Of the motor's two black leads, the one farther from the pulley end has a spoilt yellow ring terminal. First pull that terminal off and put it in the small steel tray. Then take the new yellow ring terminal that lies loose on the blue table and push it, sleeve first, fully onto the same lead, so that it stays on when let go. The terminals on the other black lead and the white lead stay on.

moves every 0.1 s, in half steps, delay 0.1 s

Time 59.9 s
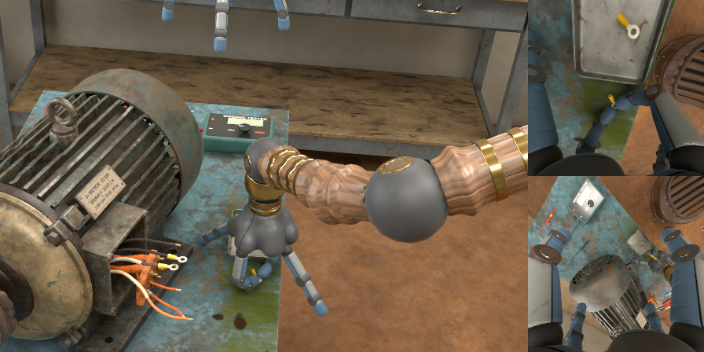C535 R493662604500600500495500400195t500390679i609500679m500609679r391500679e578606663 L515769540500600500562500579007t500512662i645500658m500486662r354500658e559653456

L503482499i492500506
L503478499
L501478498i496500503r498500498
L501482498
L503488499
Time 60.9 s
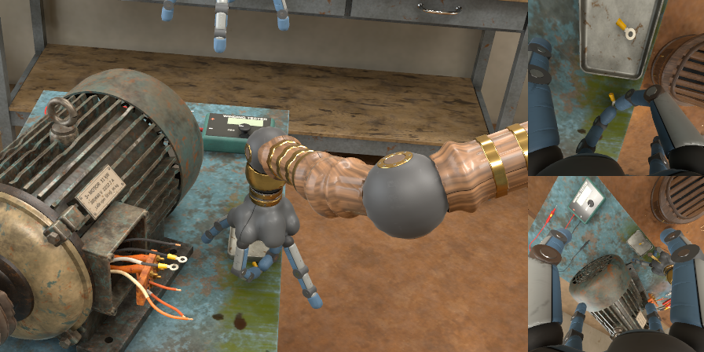C535 R493662604500600500495500400195t500390679i609500679m500609679r391500679e578606663 L516763540500600500561500579005t500512663i634500666m500487663r367500668e558650454

L499428488488482501500i501500499r493500495e487466505
L498416481485474500500m500506496e486460507
L494410475482470501500i502500499e485452509
L494408471480468504500
L494410469480468504500
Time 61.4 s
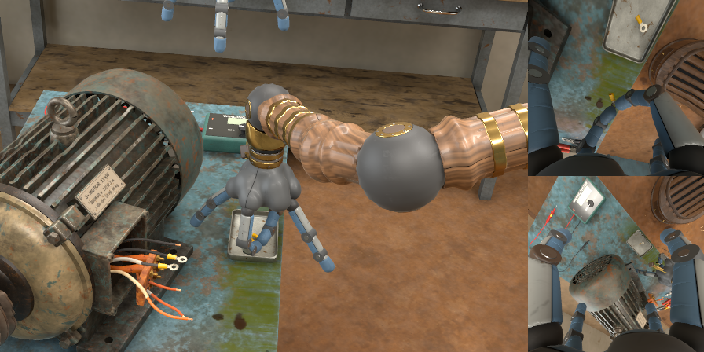C535 R493662604500600500495500400195t500390679i609500679m500609679r391500679e578605663 L514742535500599487543512590005t500512663i636500665m500487663r362500664e554639453

L493410468480470504500
L492410465481470507500
L492412464481470509500
L492414461481470509500
L490418456481470509500
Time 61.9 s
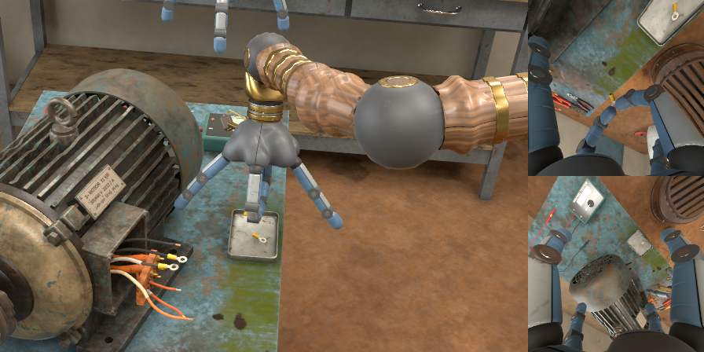C535 R493662604500600500495500400195t500390679i609500679m500609679r391500679e578606663 L512717525499596470514529595005t500512663i637500665m500487663r362500664e551622453

L485432441480470511500
L481454427480470511500e501476489
Re494502493 L477492421481470513500e502500490
L474526422481472513500
L460540433482474516500
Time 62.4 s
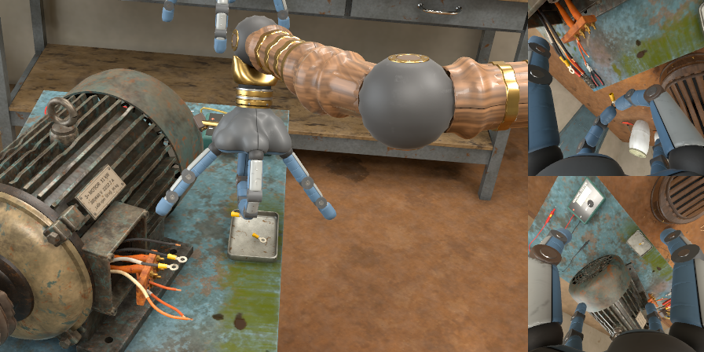C535 R493661604500600500495500400195t500390679i609500679m500609679r391500679e578606663 L506706507499589454483545588005t500512663i637500665m500487663r362500664e551614449

L447544447482476516500
L440524473484480515500
L446510493489486510500
L460504501495494506500
L473502501
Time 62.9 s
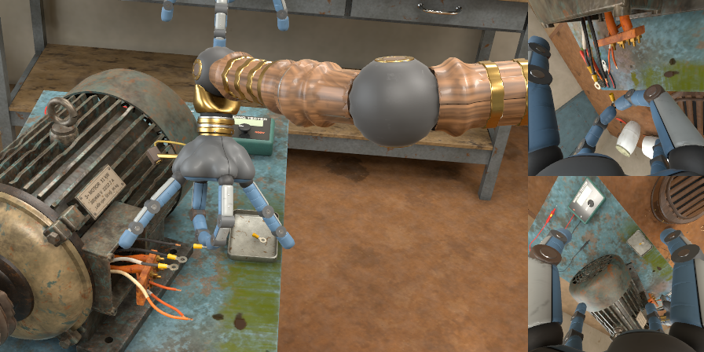C535 R493662604500600500495500400195t500390679i609500679m500609679r391500679e578605663 L492713498501582442462553575005t500512663i636500665m500487663r362500664e550618458

L487500499
L498498499
hold
hold
L500500500500500504500
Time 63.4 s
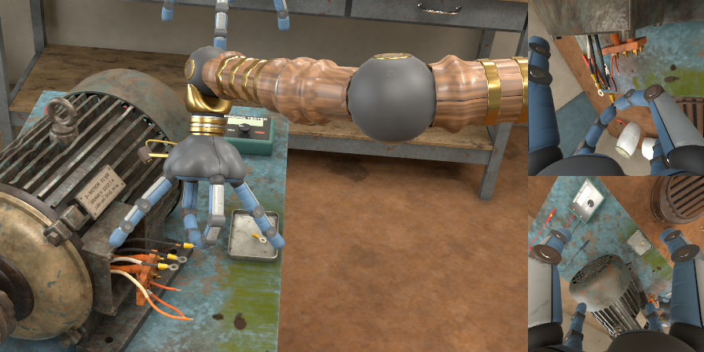C535 R493662603500600500495500400195t500390679i609500679m500609679r391500679e578605663 L489714498499582442461553576005t500512663i636500665m500487663r362500664e550619461

L497500501501498507500
L496500500501498507500
L496500500
L496500500
L495500498
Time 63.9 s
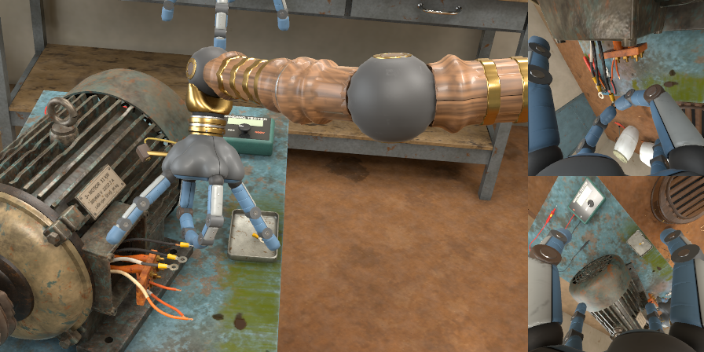C535 R493662604500600500495500400195t500390679i609500679m500609679r391500679e578605663 L487714499496582443459551575005t500512663i636500665m500487663r362500664e550619461

L495498498
L494498499
L494498499
L496498498
L496498498
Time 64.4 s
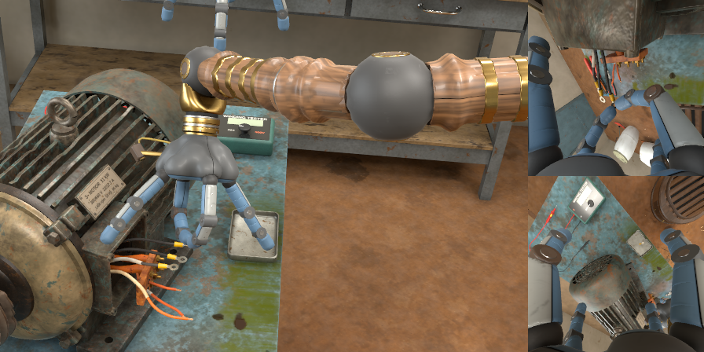C535 R493662604500600500495500400195t500390679i609500679m500609679r391500679e578605663 L485714499497582443459551575005t500512663i636500665m500487663r362500664e550619462

L496498500
L496498498
hold
hold
hold
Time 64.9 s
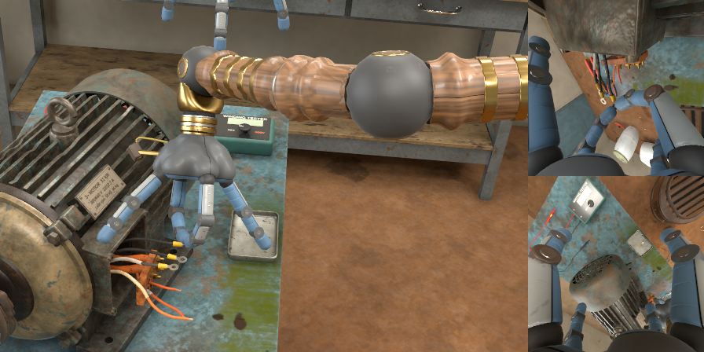C535 R493662604500600500495500400195t500390679i609500679m500609679r391500679e578605663 L484714499496582443459551575005t500512663i636500665m500487663r362500664e550619463

hold
L501498498t500498499m500504497
Lt500499499m500502499r499500500
L499498497t500501500m500499500r499500500
hold
L496498498t500502500m500499500
Lt500501500r501500501
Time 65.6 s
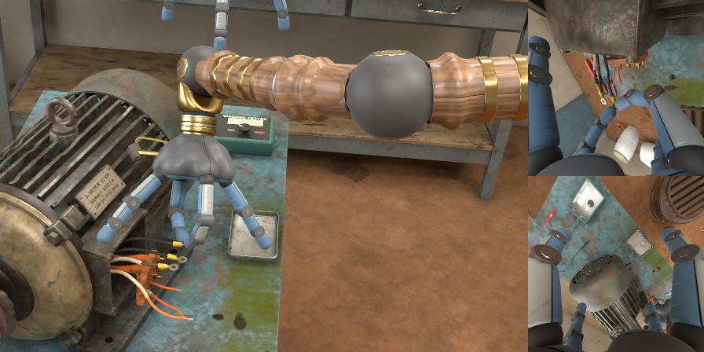C535 R493662604500600500495500400195t500390679i609500679m500609679r391500679e578605663 L484714499496582443459551575005t500512663i636500665m500487663r360500663e550619464

L496498498t500505501m500496501
L494500499t500512501i504500497m500489501r497500498
Lt500515501i506500495m500487501r495500496
Lt500507500i507500494m501490500r494500495
Lt500501500i506500495m501494500
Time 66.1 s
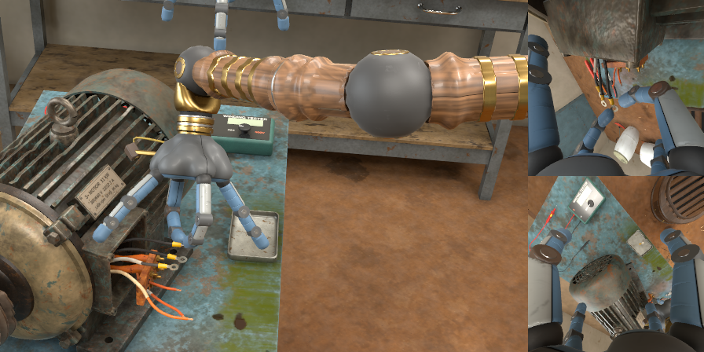C535 R493662604500600500495500400195t500390679i609500679m500609679r391500679e578605663 L482714499496582443459551575025t500522663i639500663m499478663r360500663e549620465

Lt500498500m500501500r497500497
Lm500504500
Lr498500498
L504498495r496500496
hold
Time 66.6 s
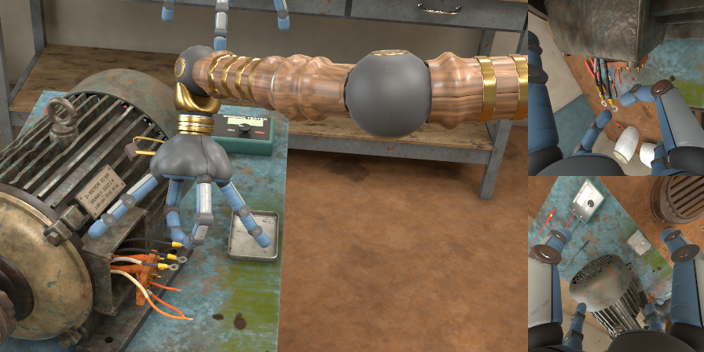C535 R493662604500600500495500400195t500390679i609500679m500609679r391500679e578605663 L483714499496582443459551575027t500523663i646500658m500476663r357500661e549619464

hold
hold
L504496495t500506500m500494500
L503492493t500507500m500493500
L503486499
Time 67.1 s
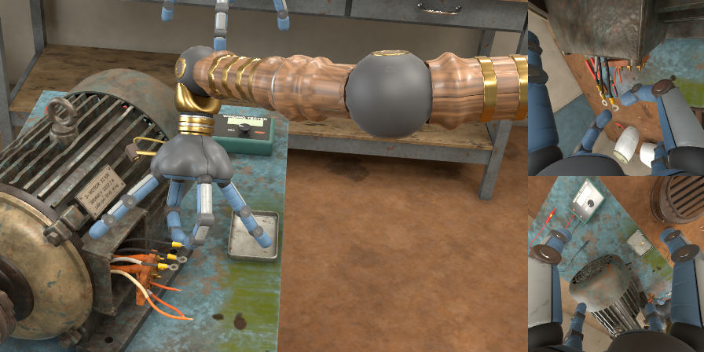C535 R493662604500600500495500400195t500390679i609500679m500609679r391500679e578605663 L483714498496582443459551575032t500526663i646500658m500475663r357500660e550619464

L504478511
L506468520
L511456525
L524442529
L538432528
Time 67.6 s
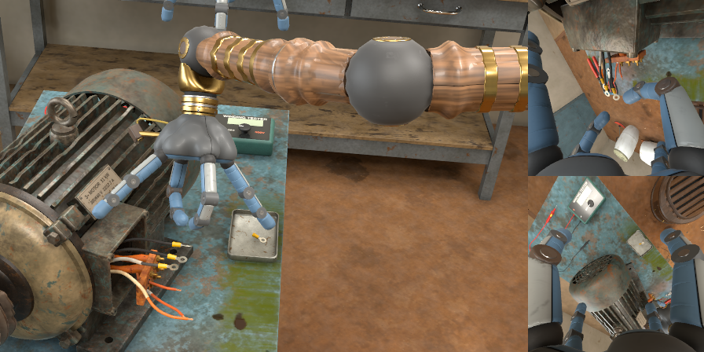C535 R493662604500600500495500400195t500390679i609500679m500609679r391500679e578605663 L484705503496582443459551575040t500530663i646500658m500470663r357500660e549615465

Re493504490 L551434523e499448502
L556438517e503430503
L551446513e505430509
L542460510
L523478504r497500497
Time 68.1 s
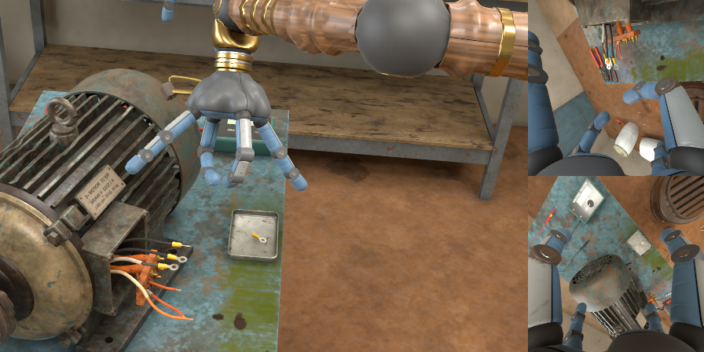C535 R493662604500600500495500400195t500390679i609500679m500609679r391500679e578606663 L497689509495582443459551576040t500530663i646500658m500470663r357500660e550598463

Lr496500496
L502498496
Lr497500497
hold
hold
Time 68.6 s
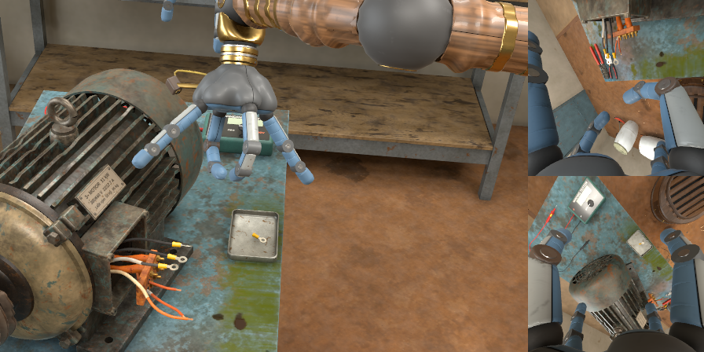C535 R493662603500600500495500400195t500390679i609500679m500609679r391500679e578606663 L499688509496582443459551575040t500530663i646500658m500470663r358500661e550596463

Lr497500497
L503498499
hold
L501500498r497500497
hold
Lr497500497
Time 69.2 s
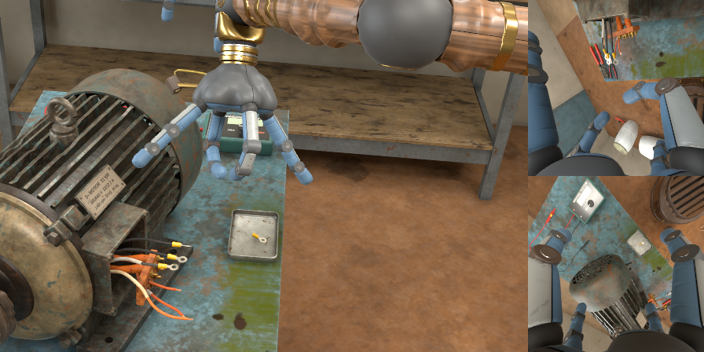C535 R493662604500600500495500400195t500390679i609500679m500609679r391500679e578606663 L498688510496582443459551575040t500530663i646500658m500470663r360500663e550596463

Lr497500497
Lr494500494
hold
hold
hold
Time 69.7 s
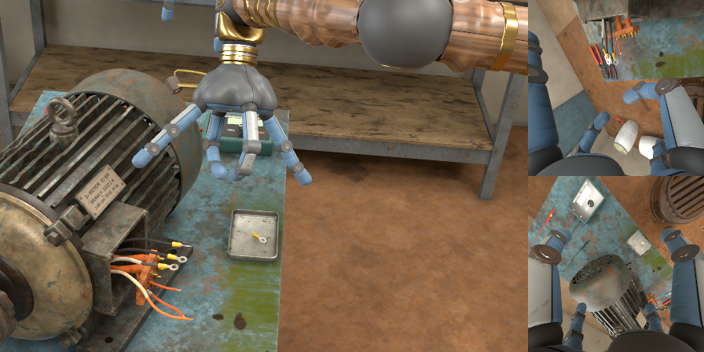C535 R493662604500600500495500400195t500390679i609500679m500609679r391500679e578606663 L499688510496582443459551575040t500530663i646500658m500470663r360500663e550596463

hold
hold
hold
hold
hold
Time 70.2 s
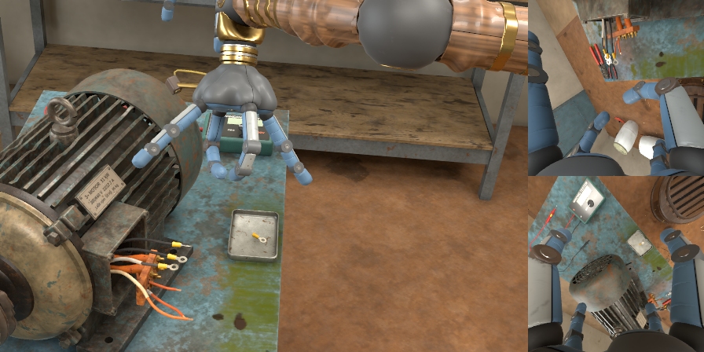C535 R493662604500600500495500400195t500390679i609500679m500609679r391500679e578606663 L499688510496582443459551575040t500530663i646500658m500470663r360500663e550596463

done
